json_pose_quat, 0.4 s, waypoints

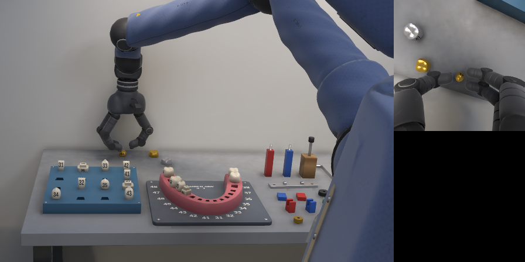R 776 -781 829, 1 -1 -100, 73 68 0, 25, tips 0 -24 159, 15 23 160, -15 23 161. Base. Camera 94 777 1420, 27 -92 -30, -95 -31 7
{"arm": {"position": [0.776, -0.781, 0.829], "rotation": [0.006, 0.398, 0.917, -0.001], "gripper": 0.025, "thumb": [0.000, -0.024, 0.159], "index": [0.015, 0.023, 0.160], "middle": [-0.015, 0.023, 0.161]}, "base": [0.000, 0.000, 0.000]}

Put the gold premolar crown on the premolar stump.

{"arm": {"position": [0.777, -0.783, 0.802], "rotation": [0.006, 0.410, 0.912, -0.001], "gripper": 0.024}}
